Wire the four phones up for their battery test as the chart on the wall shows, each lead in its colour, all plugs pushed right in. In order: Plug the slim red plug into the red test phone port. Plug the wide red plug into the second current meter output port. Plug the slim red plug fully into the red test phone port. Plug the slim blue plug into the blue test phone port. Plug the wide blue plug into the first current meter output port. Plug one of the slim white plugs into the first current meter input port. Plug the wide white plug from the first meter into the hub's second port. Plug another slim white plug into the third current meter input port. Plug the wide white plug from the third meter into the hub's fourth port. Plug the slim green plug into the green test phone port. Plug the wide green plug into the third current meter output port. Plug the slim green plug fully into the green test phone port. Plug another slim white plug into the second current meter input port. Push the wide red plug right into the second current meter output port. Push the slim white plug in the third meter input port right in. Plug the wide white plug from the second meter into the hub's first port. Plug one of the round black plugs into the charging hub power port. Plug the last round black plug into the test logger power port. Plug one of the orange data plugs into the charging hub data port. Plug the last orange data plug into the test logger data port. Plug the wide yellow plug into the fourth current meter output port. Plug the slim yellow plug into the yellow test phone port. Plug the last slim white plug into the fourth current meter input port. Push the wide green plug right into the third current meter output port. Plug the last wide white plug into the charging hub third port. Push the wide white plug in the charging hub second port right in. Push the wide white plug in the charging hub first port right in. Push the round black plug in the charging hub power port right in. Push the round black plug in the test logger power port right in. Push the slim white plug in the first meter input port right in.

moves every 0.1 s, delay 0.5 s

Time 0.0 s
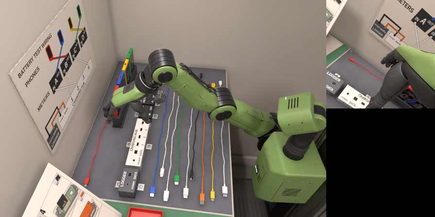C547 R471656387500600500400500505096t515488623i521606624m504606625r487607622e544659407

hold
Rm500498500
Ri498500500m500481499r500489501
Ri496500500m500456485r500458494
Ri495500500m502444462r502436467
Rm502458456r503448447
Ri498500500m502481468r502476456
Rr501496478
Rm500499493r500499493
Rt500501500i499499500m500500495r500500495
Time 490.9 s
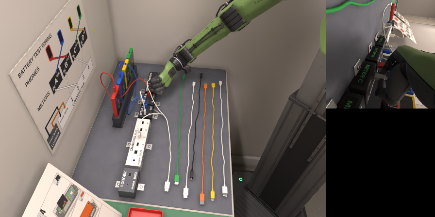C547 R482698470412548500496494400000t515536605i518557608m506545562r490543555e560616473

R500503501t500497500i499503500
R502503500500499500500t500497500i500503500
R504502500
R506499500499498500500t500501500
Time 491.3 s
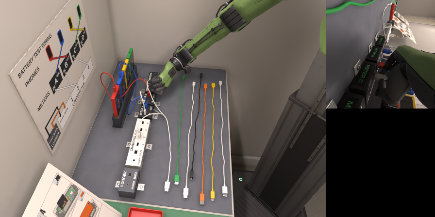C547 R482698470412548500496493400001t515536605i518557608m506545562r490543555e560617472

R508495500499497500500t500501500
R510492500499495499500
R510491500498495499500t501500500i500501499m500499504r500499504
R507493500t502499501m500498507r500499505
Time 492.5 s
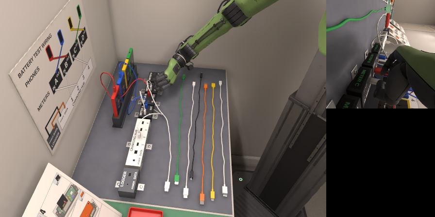C547 R488695470413549491504490401005t517532606i518562608m506543572r490541563e563614476

R519499464489499483500
R514498456488503478500
R509496452488506476500
R505494451489509476500
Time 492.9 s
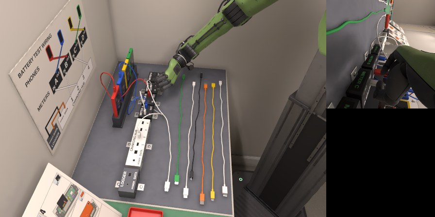C547 R489695468414550490506489401009t517529607i518564608m506543574r490540566e563614477

R502490452490511476500
R500486453491513477500
R498483455491515478500
R497479457491517479500
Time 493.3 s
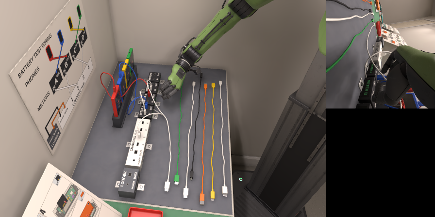C547 R496695453429568482499473404014t517526606i517567608m506543574r490540566e569609482

R496476460491518481500
R495473462492519483500
R493470465492520484500
R492468469491522485500
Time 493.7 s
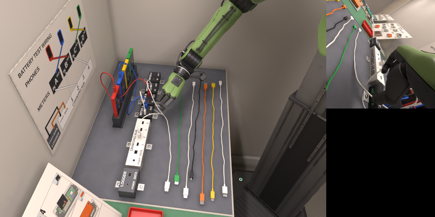C547 R498692432453586482471465411014t517526606i517567608m506543574r490540566e569605486

R491466472491523487500
R489463475491523489500
R488461479491524491500
R487459483490525492500
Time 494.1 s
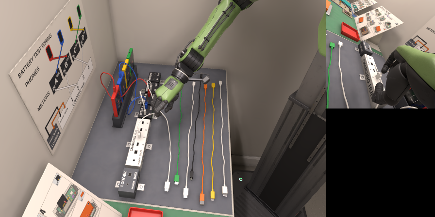C547 R496681415473594480439467428014t517526606i517567608m506543574r490540566e566603487

R486458487490526494500
R485457491489526496500
R484456494489526498500
R486462497490522499500
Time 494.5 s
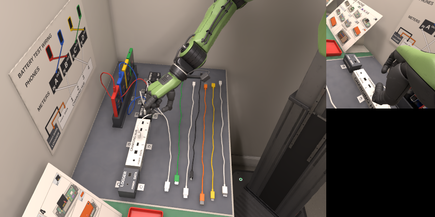C547 R493666403483595475413473458014t517526606i517567608m506543574r490540566e560603486

R490472500493516500500
R494483501496510500500
hold
hold
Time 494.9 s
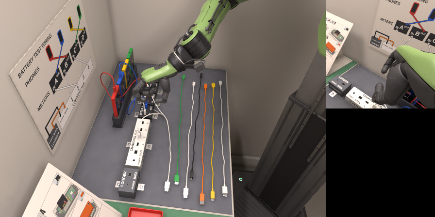C547 R487648398479592467403477497014t517526606i517567608m506543574r490540566e553602483

R499499499
hold
R499500500500500500500
R500500500
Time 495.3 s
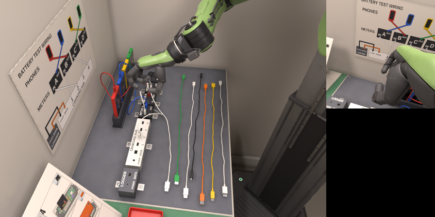C547 R483637398472589463405478520014t517526606i517567608m506543574r490540566e548602480

hold
hold
hold
hold
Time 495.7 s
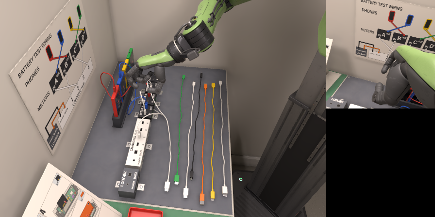C547 R483637398472589464405478520014t517526606i517567608m506543574r490540566e548603480

R500499499
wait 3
B499500503
B497500513
B494500529
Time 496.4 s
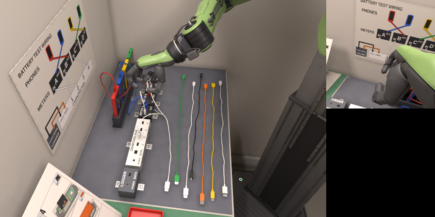C547 R483637398472589463405478520014t517526606i517567608m506543574r490540566e548603480

R501500499 B491500544
B488499556
B486499565
R501500499 B485499571
B485499573
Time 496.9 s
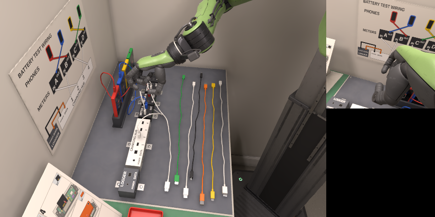C547 R483637395473589463404478518014t517526606i517567608m506543574r490540566e547603479

R500500499 B485499572
B485499566
B487499558
R500499501 B490499548
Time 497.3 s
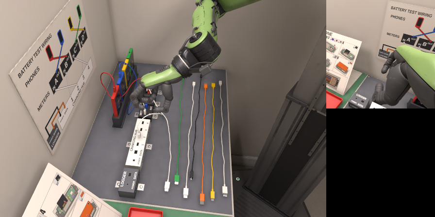C547 R490637374479589459402478501014t517526606i517567608m506543574r490540566e539604469

B493500535
R499500500 B496500519
R499501501
hold
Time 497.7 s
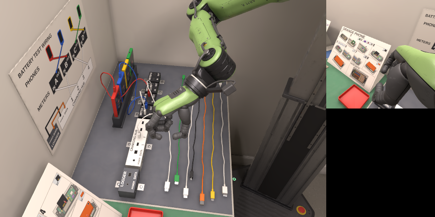C547 R502637352488589455404478481014t517526606i517567608m506543574r490540566e531605454

R500500501
hold
hold
hold
